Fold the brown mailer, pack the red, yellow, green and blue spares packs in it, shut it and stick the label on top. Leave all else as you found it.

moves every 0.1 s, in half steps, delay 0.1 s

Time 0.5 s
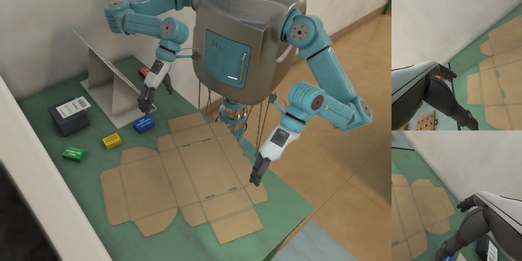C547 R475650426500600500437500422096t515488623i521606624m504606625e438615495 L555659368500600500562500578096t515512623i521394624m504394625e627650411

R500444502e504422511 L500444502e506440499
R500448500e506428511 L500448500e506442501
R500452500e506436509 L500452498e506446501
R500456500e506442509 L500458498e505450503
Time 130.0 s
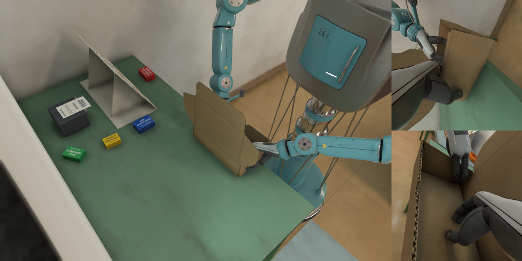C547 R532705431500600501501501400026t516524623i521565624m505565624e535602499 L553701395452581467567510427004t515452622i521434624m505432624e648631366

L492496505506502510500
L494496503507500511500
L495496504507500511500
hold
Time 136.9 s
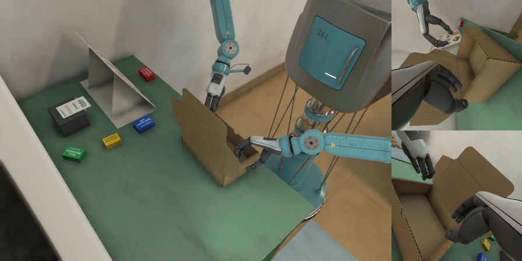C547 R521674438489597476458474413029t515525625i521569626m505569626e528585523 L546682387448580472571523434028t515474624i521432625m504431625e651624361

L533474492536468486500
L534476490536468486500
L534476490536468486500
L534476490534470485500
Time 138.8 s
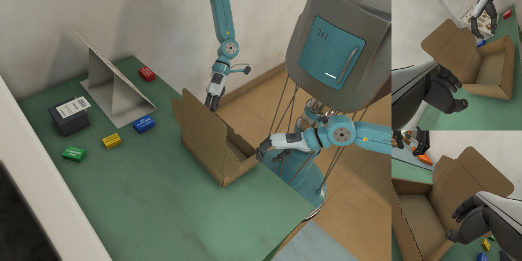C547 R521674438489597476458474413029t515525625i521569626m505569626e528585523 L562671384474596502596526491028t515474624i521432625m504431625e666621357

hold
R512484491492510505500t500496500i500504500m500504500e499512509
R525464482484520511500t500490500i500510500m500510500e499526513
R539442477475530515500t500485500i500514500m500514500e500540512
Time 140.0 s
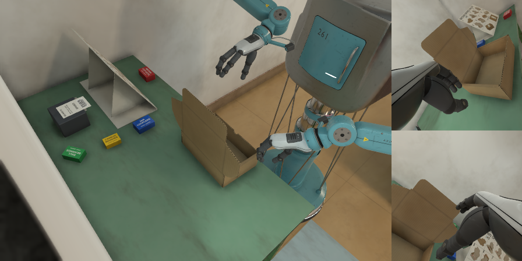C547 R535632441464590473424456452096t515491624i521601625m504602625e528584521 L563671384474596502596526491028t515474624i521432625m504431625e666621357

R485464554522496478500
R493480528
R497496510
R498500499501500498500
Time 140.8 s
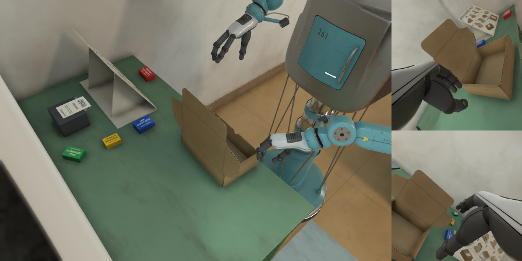C547 R533626451477596484421472446096t515491624i521602625m504602625e530575536 L562671384474596502596527491028t515474624i521432625m504431625e666620357

B507496512
B513491524
B521487536
B528483547
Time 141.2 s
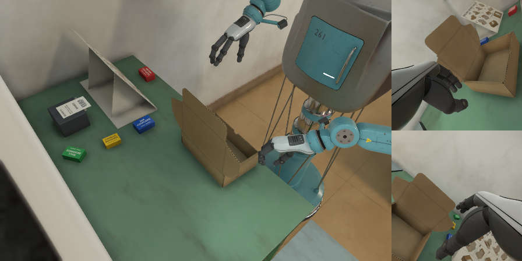C547 R530625445477596483424472442096t515491624i521602625m504602625e524575532 L563671380473596501596527496028t515474624i521432625m504431625e667620358

B533481557
B537479565
B541477570
B543475573
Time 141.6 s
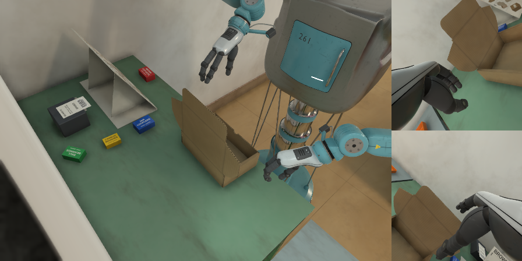C547 R520626423481596479435472429096t515491624i521602625m504602625e501575510 L565671366474596496595527513028t515474624i521432625m504431625e672620362

B543475574
B542476574
B541477570
B538479564
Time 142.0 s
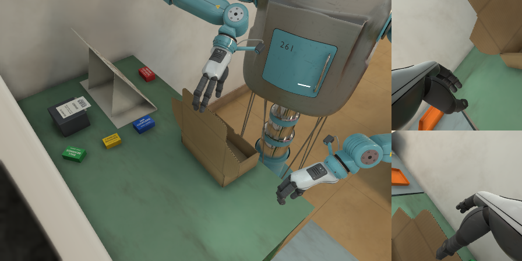C547 R514626395486596475453472416096t515491624i521602625m504602625e476575475 L571671349475596490590527535028t515474624i521432625m504431625e676620370

B533481557
B527484548
B521487537
B514491525
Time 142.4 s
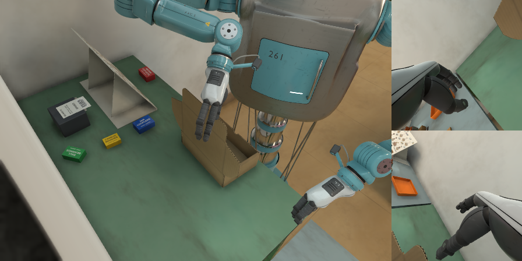C547 R514626373491596474467472410096t515491624i521602625m504602625e463575443 L578671337477596486583526549028t515474624i521432625m504431625e678620376

B507496513
hold
hold
hold
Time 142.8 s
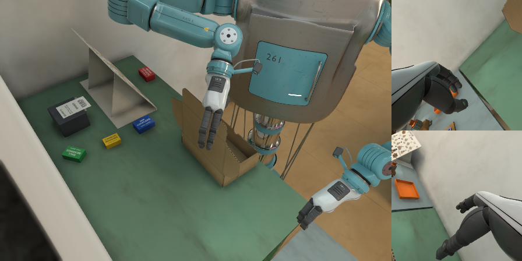C547 R515626369492596473471472409096t515491624i521602625m504602625e460575434 L580671335478596485581527552028t515474624i521432625m504431625e678620378

hold
hold
hold
hold
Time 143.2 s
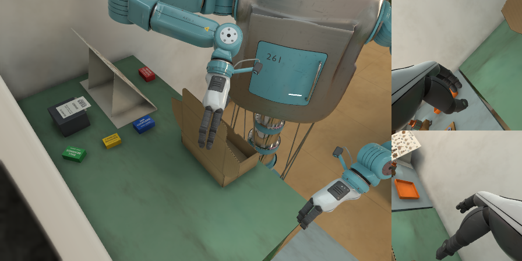C547 R515626369492596473471472409096t515491624i521602625m504602625e460575435 L580671335478596485581526552028t515474624i521432625m504431625e678620378

E491498
E467493
E434487
E402481
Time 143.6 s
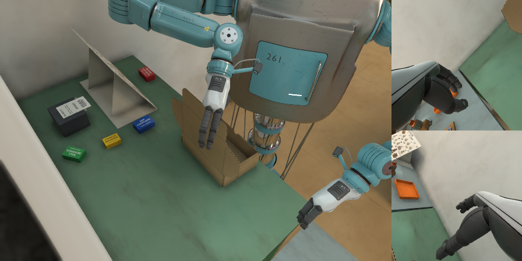C547 R515626369492596473471472409096t515491624i521602625m504602625e460575435 L580671335478596485581526552028t515474624i521432625m504431625e678620378

E378476
E366473
E369473
E387477
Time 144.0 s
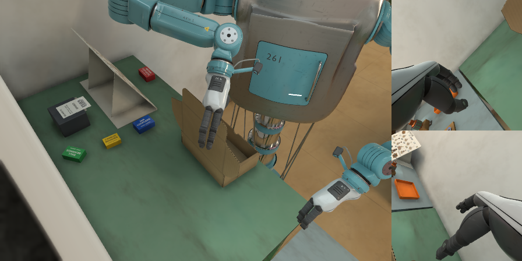C547 R515626369492596473471472409096t515491624i521602625m504602625e460575435 L580671335478596485581526552028t515474624i521432625m504431625e678620378

E417483
E452491
hold
hold
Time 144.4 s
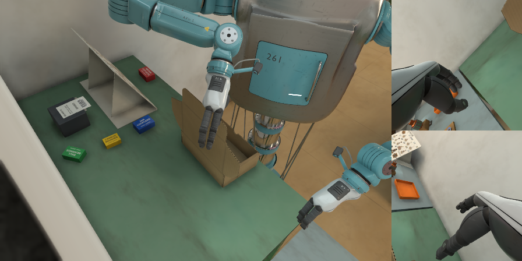C547 R515626369492596473471472409096t515491624i521602625m504602625e460575435 L580671335478596485581527552028t515474624i521432625m504431625e678620378

hold
hold
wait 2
R478508491509498498500
R452516485517498496500
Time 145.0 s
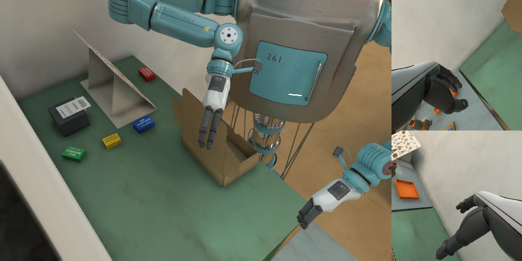C547 R515626369492596473471472409096t515491624i521602625m504602625e460575435 L580671335478596485581526552028t515474624i521432625m504431625e678620378

R424528492520504494500
R404538504518514494500
R392546516516524493500e469518563
R387550525514530495500e475516562
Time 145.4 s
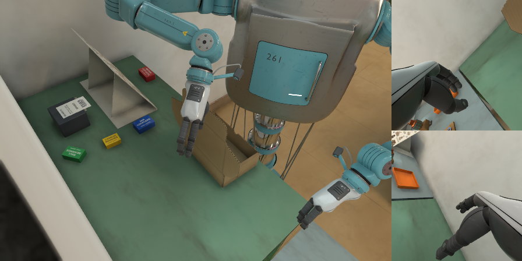C547 R501631368495599486466485407096t515491624i521602625m504602625e455577444 L580671335478596485581527552028t515474624i521432625m504431625e678620378

R388550531510536494500
R389550536507540496500
R388550539505542497500
R391550542505544497500
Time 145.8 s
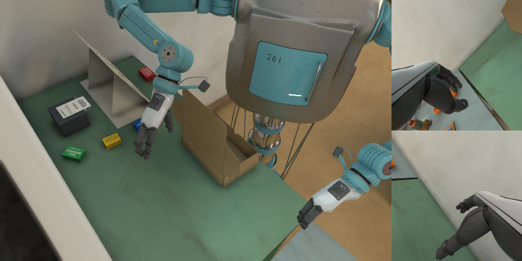C547 R477642375497600495444494418096t515491624i521602625m504602625e451582457 L580671335478596485581526552028t515474624i521432625m504431625e678621378

R393550543504544499500e492514543
R393550543502546499500e496510534
R395550543502546499500
R397550546502546499500
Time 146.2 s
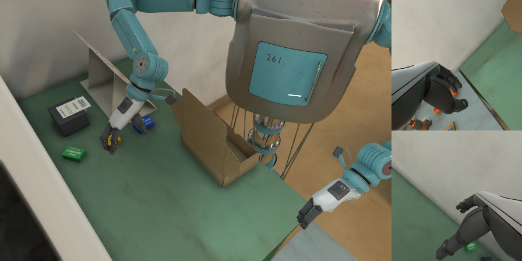C547 R455653384498600498420498440096t515491624i521602625m504602625e449586467 L580671335478596485581526552028t515474624i521432625m504431625e679621378

R396550548500548500500
R396548548500548500500
R398548548500546500500
R398548548500546500500e501510496
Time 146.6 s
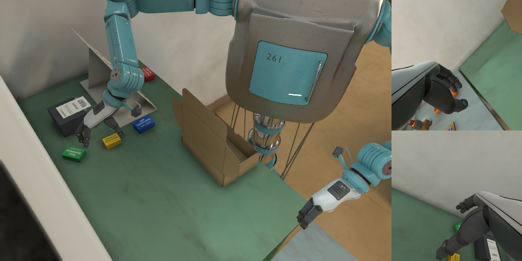C547 R433663395499600500404499471096t515491624i521602625m504602625e449589471 L580671335478596485581527552028t515474624i521432625m504431625e678620378

R398548548500546500500e501508486
R401548547500544500500e502510476
R405546545500540500500
R412540541500536500500
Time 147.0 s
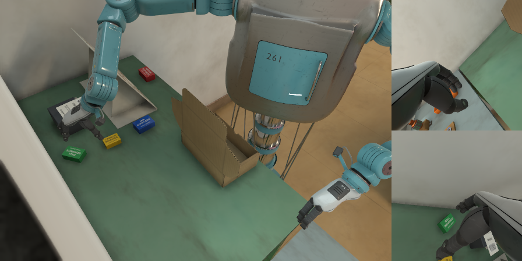C547 R411674405500600500400500504096t515491624i521602625m504602625e449591468 L580671335478596485581526552028t515474624i521432625m504431625e678620378

R430532535500530502500
R449524523500520502500
R473512510500510502500
hold
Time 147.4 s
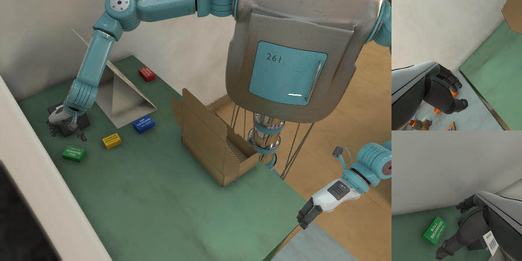C547 R397680412500600500403500524096t515491624i521602625m504602625e450596463 L580671335478596485581526552028t515474624i521432625m504431625e678620378

R500500500
hold
hold
hold
R499530498
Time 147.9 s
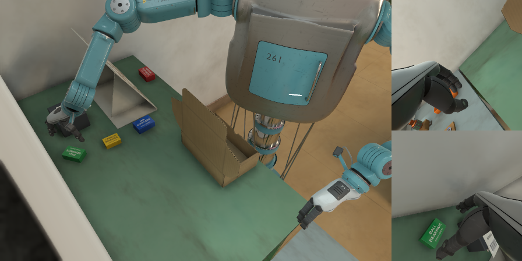C547 R395681413500600500404500527096t515491624i521602625m504602625e450596462 L580671335478596485581527552028t515474624i521432625m504431625e678620378

R497560493
R498578491500498498500
R497578493
R499572498
